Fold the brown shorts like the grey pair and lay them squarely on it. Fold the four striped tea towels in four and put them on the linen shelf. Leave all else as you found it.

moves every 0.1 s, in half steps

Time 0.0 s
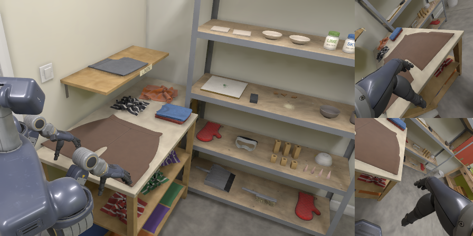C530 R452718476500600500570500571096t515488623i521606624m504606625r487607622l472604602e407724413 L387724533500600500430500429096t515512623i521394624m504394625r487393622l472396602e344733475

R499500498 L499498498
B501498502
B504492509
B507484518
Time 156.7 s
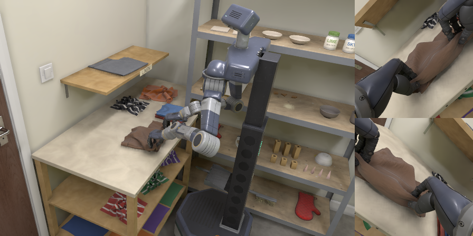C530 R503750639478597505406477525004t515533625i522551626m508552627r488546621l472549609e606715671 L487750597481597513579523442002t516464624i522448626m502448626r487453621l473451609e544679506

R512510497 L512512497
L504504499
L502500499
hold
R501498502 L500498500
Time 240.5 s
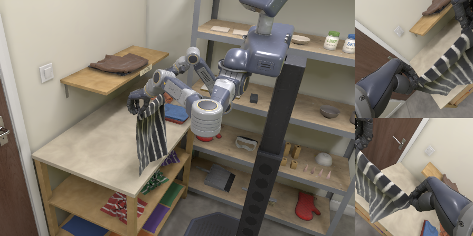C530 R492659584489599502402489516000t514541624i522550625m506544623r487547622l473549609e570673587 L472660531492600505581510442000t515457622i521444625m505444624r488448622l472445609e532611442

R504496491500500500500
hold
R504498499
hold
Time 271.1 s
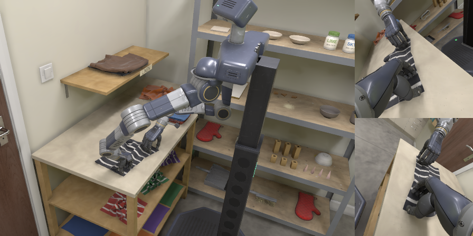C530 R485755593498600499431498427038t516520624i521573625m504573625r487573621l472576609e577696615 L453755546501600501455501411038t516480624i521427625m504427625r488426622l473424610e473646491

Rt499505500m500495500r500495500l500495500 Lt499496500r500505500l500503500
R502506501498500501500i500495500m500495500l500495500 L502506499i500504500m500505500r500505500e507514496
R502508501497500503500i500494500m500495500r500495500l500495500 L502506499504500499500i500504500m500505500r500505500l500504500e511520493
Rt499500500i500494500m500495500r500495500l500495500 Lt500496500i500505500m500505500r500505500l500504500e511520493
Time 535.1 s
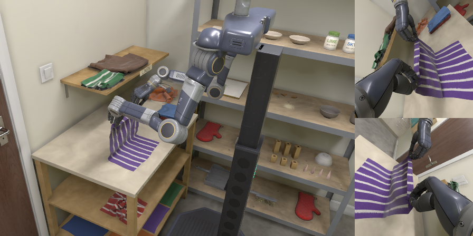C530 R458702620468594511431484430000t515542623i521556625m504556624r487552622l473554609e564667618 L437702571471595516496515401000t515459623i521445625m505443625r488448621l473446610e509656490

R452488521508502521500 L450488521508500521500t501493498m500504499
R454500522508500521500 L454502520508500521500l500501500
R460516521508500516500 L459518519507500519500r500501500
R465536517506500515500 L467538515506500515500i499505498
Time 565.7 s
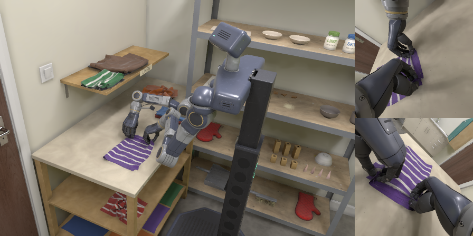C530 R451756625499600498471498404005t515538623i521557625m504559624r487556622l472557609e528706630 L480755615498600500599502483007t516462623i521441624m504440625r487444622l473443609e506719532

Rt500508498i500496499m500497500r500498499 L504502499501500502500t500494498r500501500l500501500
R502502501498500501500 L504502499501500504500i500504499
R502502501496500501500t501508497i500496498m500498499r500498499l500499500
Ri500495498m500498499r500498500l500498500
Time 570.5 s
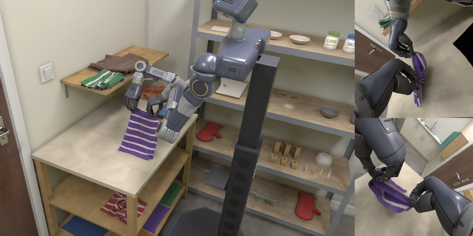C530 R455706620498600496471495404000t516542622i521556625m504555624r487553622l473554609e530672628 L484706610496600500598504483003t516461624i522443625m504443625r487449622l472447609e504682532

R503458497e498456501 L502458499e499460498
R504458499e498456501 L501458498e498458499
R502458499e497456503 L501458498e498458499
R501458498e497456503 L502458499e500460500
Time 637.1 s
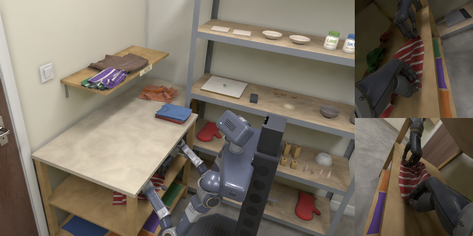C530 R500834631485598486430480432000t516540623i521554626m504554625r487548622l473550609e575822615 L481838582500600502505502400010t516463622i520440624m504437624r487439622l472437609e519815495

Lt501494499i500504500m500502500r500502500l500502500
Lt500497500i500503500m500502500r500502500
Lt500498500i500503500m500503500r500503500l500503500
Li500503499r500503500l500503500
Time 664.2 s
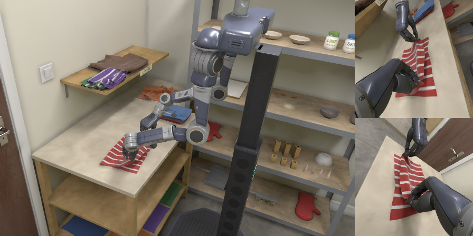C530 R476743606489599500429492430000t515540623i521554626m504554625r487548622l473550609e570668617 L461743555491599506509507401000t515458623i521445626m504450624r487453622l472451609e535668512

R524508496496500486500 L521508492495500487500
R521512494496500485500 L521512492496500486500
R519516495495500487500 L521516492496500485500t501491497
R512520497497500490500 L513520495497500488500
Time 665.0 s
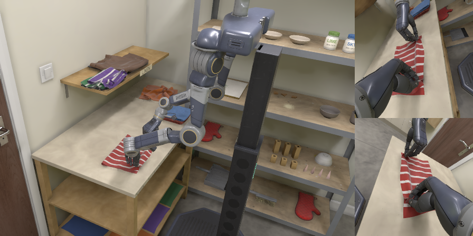C530 R480752605500600497429498430000t515540623i521554626m504554624r487548622l473550609e566668618 L465752553502600503510503401000t515458624i521445626m504450624r487453622l472451609e530668507

R497512503502500508500 L496510501502500508500
R498506501
L500500500501500502500i499509497
hold
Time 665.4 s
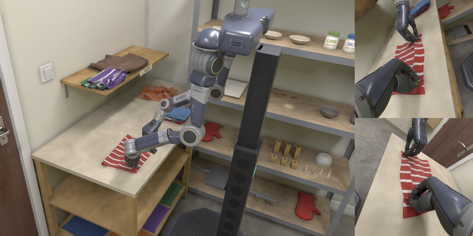C530 R480753605496600498429496430000t515540623i521554626m504554624r487548622l473550609e565668618 L464753554498600504510504401000t515458624i521445626m504450624r487453622l472451609e529668507

L502500499
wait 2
R502498501t500504498i499497498m500502500r500505500l499504501 Lt501496498i499504498m500496501r500495501l499496501
Rt500492500i500509500m500511501r499516501l498514502 Lt500509501i500492500m500486502r499484501l498486501
R505500503t500481501i500516500m500517501r499524500l499521501 L503498497t500520501i500481500m500479501r500476500l499478501
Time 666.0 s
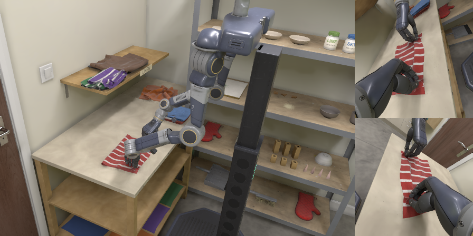C530 R480753606496600498429496430006t515538623i521557625m504560625r487557622l471558611e565668618 L464753553498600504510504401004t515461624i521442626m504442625r487444623l471443610e529668507

R505500503t500479501i500518500m500514500r500520500l501522499 L503498495t500522501i500484500m500484500r500482500l501478500
R505498503i500514500m500512500r501511499 L503498495i500487499m500487500r501491499l502486499
R505498505m500506500r501506499 L503498495r501493499l502493499
R507500504t500498500 L503498495t500502500l501497499
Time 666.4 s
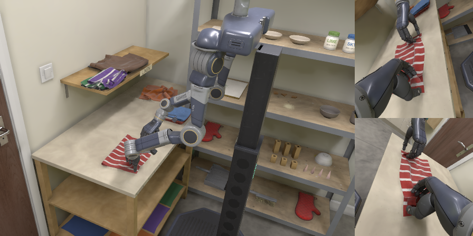C530 R480753607496600498429496430040t515519624i521574625m504574625r487574621l472576609e566668618 L465753552498600504510504401039t515480624i521426625m504427625r488428622l473425610e530668507

R507500502l500501500 L503500495i500499500
R505498503 L503500495
R505498505 L503498495
R507500504 L503498495
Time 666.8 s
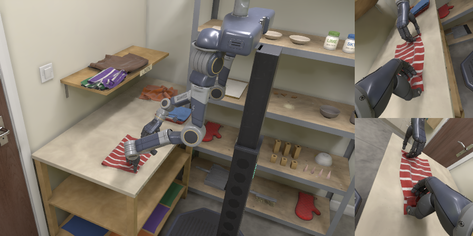C530 R481753607496600498429496430040t515519624i521575625m504574625r487575621l472577609e567668618 L465753551498600504510504401040t515481624i521426625m504426625r488425621l473424609e530668507

R507500502 L503498495
R505498503
L501500498
hold
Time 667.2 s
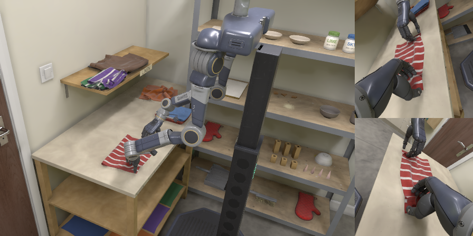C530 R482753608496600498429496430040t515519624i521575625m504574625r487575621l472577609e567668618 L465753550498600504510504401040t515481624i521426625m504426625r488425621l473424609e531668507

hold
hold
R502490499 L504488499
R502478501 L504476499
R502468501 L502466501
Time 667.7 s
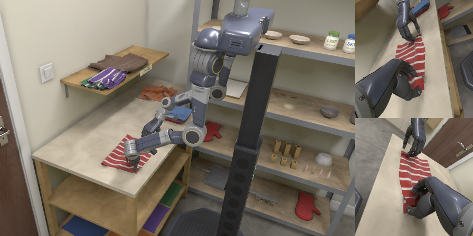C530 R482751608496600498429496430040t515519624i521575625m504574625r487575621l472577609e568668618 L465751550498600504510504401040t515481624i521426625m504426625r488425621l473424609e532668508

R502462501 L502462501
R502462508 L503462503
R500464516 L502464506
R496466526 L501466510
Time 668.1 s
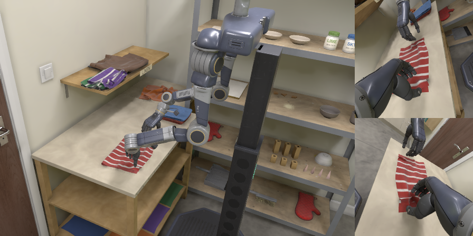C530 R482743610496600498429496430040t515519624i521575625m504574625r487575621l472577609e571669617 L465743551498600504510504401040t515481624i521426625m504426625r488425621l473424609e536669512

R494470533 L501470512
R496476532 L503476512
R498484525 L503484510
R500490515
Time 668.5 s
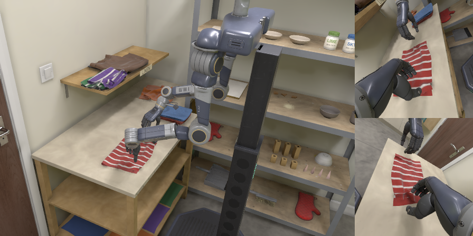C530 R480738616496600498429496430040t515519624i521575625m504574625r487575621l472577609e570669618 L465738553498600504510504401040t515481624i521426625m504426625r488425621l473424609e538669513

L502496501
hold
hold
R505508497505500503500
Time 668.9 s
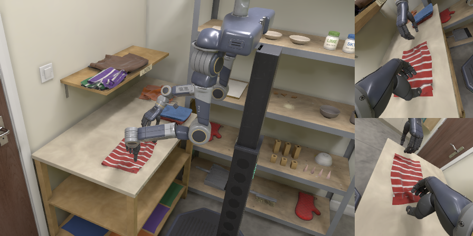C530 R480737617496600498429496430040t515519624i521575625m504574625r487575621l472577609e570669618 L465738554498600504510504401040t515481624i521426625m504426625r488425621l473424609e538669513

R511516495509500504500
R517526494516502506500
R521534492520502507500
R519536493520500507500
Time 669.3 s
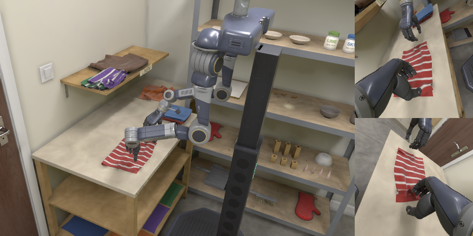C530 R483743616493599509428501431040t515519624i521575625m504574625r487575621l472577609e575669616 L465738554498600504510504401040t515481624i521426625m504426625r488425621l473424609e538669513

R513536495519500508500
R510540497512502505500 L502500499
R506538500
R502530501502500499500
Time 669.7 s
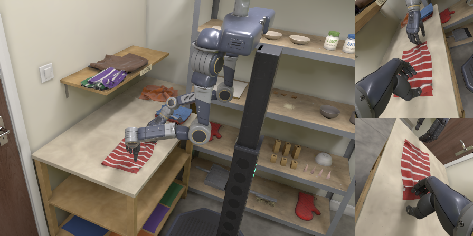C530 R485752616489598518428505431040t515519624i521575625m504574625r487575621l472577609e577669616 L465738554498600504510504401040t515481624i521426625m504426625r488425621l473424609e537669513

R502522501
hold
R504502499
hold
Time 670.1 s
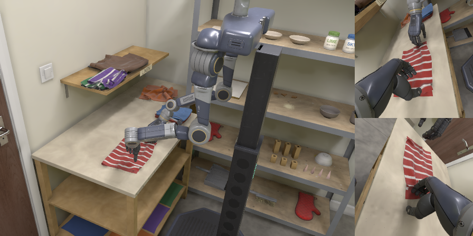C530 R485755616490598519428505431040t515519624i521575625m504574625r487575621l472577609e575669616 L465738554498600504510504401040t515481624i521426625m504426625r488425621l473424609e537669513

hold
R502500501i500499500
R503500505
R503500510
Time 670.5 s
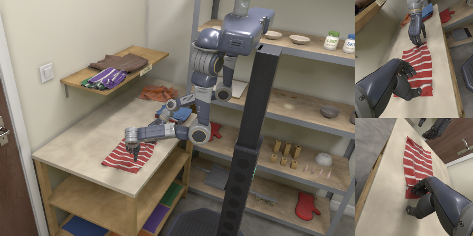C530 R485755616490598519428505431040t515519624i521575625m504574625r487575621l472577609e575669616 L465738554498600504510504401040t515481624i521426625m504426625r488425621l473424609e537669513

R503500512
R505498513
R505498513
R504500509
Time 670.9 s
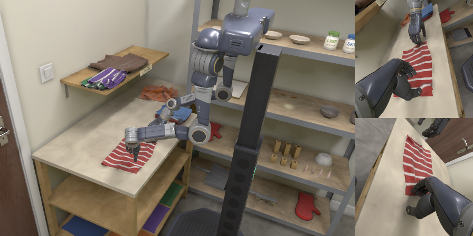C530 R486755619490598519428505431040t515519624i521574625m504574625r487575621l472577609e576669616 L465738554498600504510504401040t515481624i521426625m504426625r488425621l473424609e537669513

R502500506
R501498504
hold
hold
hold
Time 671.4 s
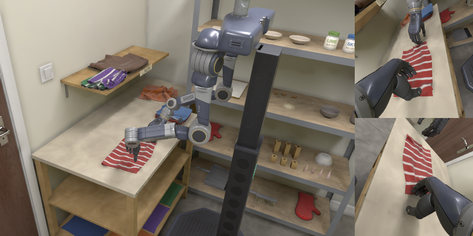C530 R486754620490598519428505431040t515519624i521574625m504574625r487575621l472577609e575669616 L465738554498600504510504401040t515481624i521426625m504426625r488425621l473424609e537669513

R502488499
R502476499
R501464502494494500500
R498454507487488497500
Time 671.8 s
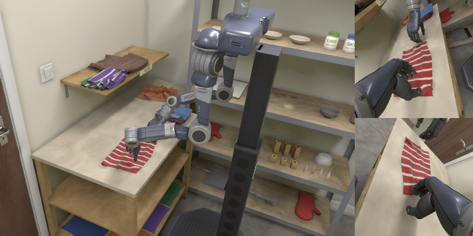C530 R486750620490598517429504430040t515519624i521574625m504574625r487575621l472577609e577669616 L465738554498600504510504401040t515481624i521426625m504426625r488425621l473424609e537669513

R487452514484484494500
R480456518481482492500
R480464520484486494500
R486476516488490495500
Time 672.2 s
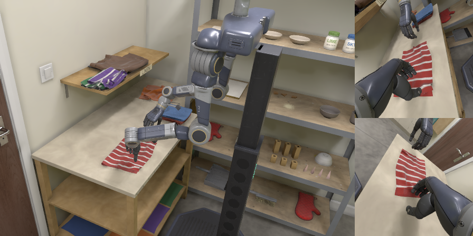C530 R482741623493600503438498422040t515519624i521574625m504574625r487575621l472577609e568668619 L465738554498600504510504401040t515481624i521426625m504426625r488425621l473424609e537669513

R494488508
R499494502498498501500
R502498499
hold
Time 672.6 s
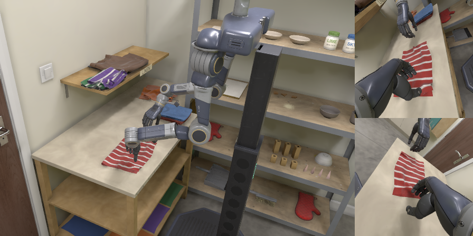C530 R481739624493600500440496420040t515519624i521574625m504574625r487575621l472577609e565668620 L465738554498600504510504401040t515481624i521426625m504426625r488425621l473424609e538669514

L502498499
hold
hold
R502498499e501510496 Le501510498
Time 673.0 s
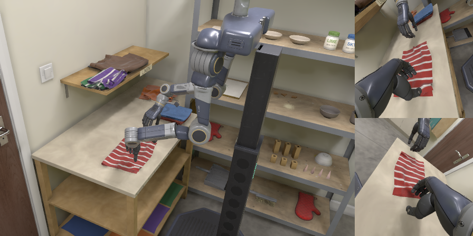C530 R481739624493600500440496420040t515519624i521574625m504574625r487575621l472577609e565668620 L465738554498600504510504401040t515481624i521426625m504426625r488425621l473424609e538669514

Re503518495 Le502516499
Re503520497 Le503520503
Re502520499 L502496499e503520505
Re504524499 Le503524505
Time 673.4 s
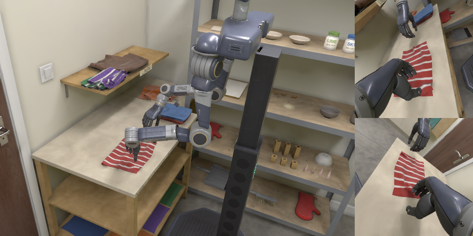C530 R481739624493600500440496420040t515519624i521574625m504574625r487575621l472577609e566672619 L465737554498600504510504401040t515481624i521426625m504426625r488425621l473424609e539673515

Re504528499 Le503528505
R502498499e504530499 Le503530505
Re504532499 Le503532503
Re502536499 Le502536501
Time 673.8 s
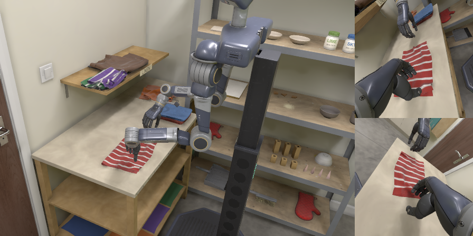C530 R481739624493600500440496420040t515519624i521574625m504574625r487575621l472577609e568679619 L465737554498600504510504401040t515481624i521426625m504426625r488425621l473424609e540679516

Re502538499 Le500538500
Re500540500 Le500540500
Re498540501 Le498540499
Re498540501 Le497540495
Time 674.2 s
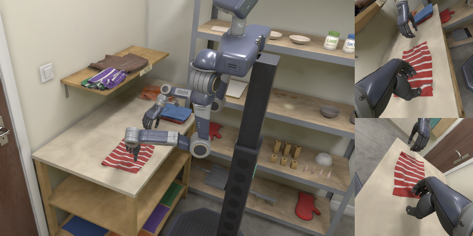C530 R481739624493600500440496420040t515519624i521574625m504574625r487575621l472577609e568688619 L465737554498600504510504401040t515481624i521426625m504426625r488425621l473424609e540688517

Re496540501 L502498499e496540493
R502498499e496540501 Le494540491
Re494540502 Le493540487
Re492540502 Le490540486
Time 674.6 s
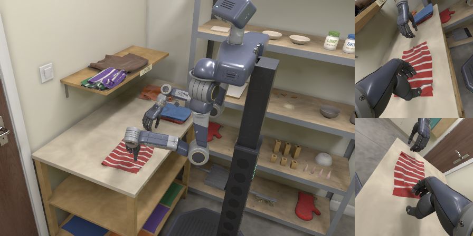C530 R481739624493600500440496420040t515519624i521574625m504574625r487575621l472577609e568697619 L465737554498600504510504401040t515481624i521426625m504426625r488425621l473424609e539697515

Re493540504 Le490540484
Re491540504 Le487540483
Re488540503 Le487540481
Re488540503 Le484540479
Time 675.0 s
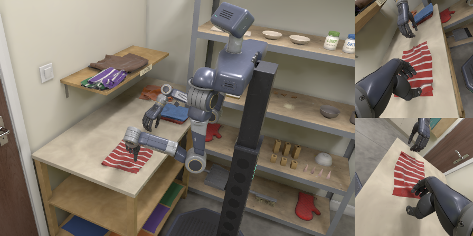C530 R481739624493600500440496420040t515519624i521574625m504574625r487575621l472577609e566706619 L465737554498600504510504401040t515481624i521426625m504426625r488425621l473424609e537706512

Re487538505 Le482538480
Re487538505 Le482536478
Re485536506 L502500499e482536478
R502500499e485536506 Le480536478
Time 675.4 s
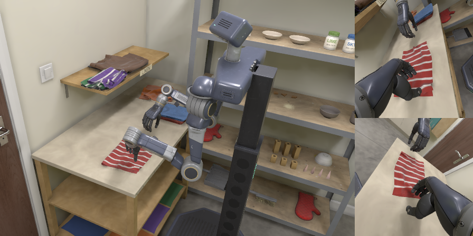C530 R481739624493600500440496420040t515519624i521574625m504574625r487575621l472577609e564714620 L465737554498600504510504401040t515481624i521426625m504426625r488425621l473424609e533715508

Re485536504 Le477534477
Re483534505 Le477532477
R502500499e485528506 L502500499e481526482
Re489520505 Le484520486
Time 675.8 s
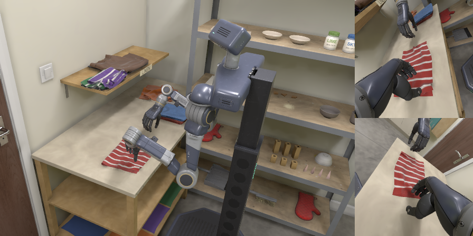C530 R481739624493600500440496420040t515519624i521574625m504574625r487575621l472577609e561721621 L465737554498600504510504401040t515481624i521426625m504426625r488425621l473424609e529722504

Re490516503 Le487514489
Re492514502 Le489512490
hold
Re494506502 L502502499e495506495
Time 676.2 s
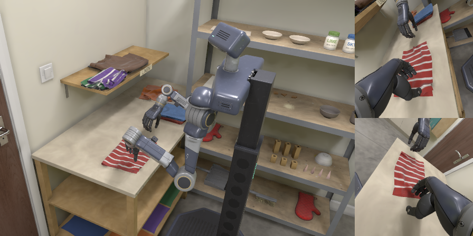C530 R481739624493600500440496420040t515519624i521574625m504574625r487575621l472577609e559724622 L465737554498600504510504401040t515481624i521426625m504426625r488425621l473424609e527724502

Le495506497
hold
L502498499
hold
hold
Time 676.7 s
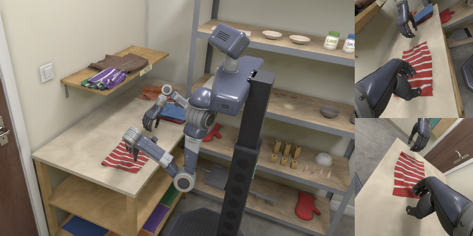C530 R481739624493600500440496420040t515519624i521574625m504574625r487575621l472577609e559725622 L465737554498600504510504401040t515481624i521426625m504426625r488425621l473424609e526725501

R496502501500498500500 L507498513500494500500t500502500i500498500m500497500r500498500l500497500
R488502501500496500500 L513496527500486500500
R480500503500494500500 L519496542501478502500t500502500i500498500m500498500
R476500504500492500500 L522494552501472502500
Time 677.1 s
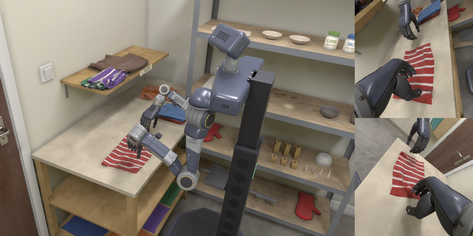C530 R477739624494600500443496418040t515519624i521574625m504574625r487575621l472577609e556724623 L468737560497600504522504403044t515482624i521424625m504423625r488423621l473421609e530726506

R474500503500490500500 L523494556500470500500t500501500
R473500501500490500500 L523496556500468500500
R475500498500490500500 L521498555501468502500
R475500498501490502500 L520498553501470502500
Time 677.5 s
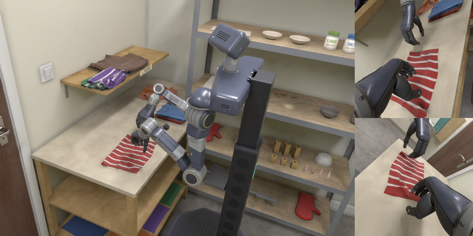C530 R471740624494600500449497414040t515519624i521574625m504574625r487575621l472577609e549722625 L472736573496600503545504411045t515483624i521424625m504423625r488423621l473421609e538728515

R475502498501492502500 L519498551500470500500
R476502496500492500500 L517498549502468499500
R476502494500492500500 L515502548502468499500
R476502494500492500500 L514504546500470500500
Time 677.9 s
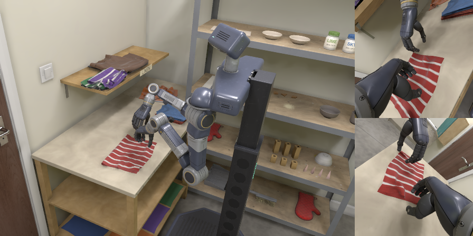C530 R465740624494600499455497411040t515519624i521574625m504574625r487575621l472577609e544719627 L475736584496600502565504424045t515483624i521424625m504423625r488423621l473421609e539728515

R478504493499492498500 L512504544500470500500
R479506491499494498500 L512506544499468498500
R479508491500494500500 L510508545501468498500
R477508492498494501500 L508508546502468499500
